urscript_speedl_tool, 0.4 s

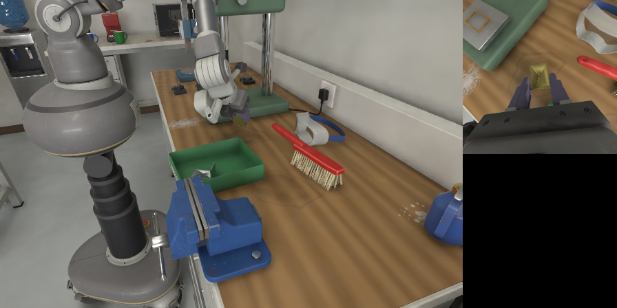R 15 344 786, 29 77 57, 89 0 -45, 39. Camera 444, -2 52 85, 100 3 0

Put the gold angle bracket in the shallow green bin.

speedl(in_tool([-0.123, 0.027, -0.097, -0.42, 0.00, 0.51]), a=5)
rq_move(177)
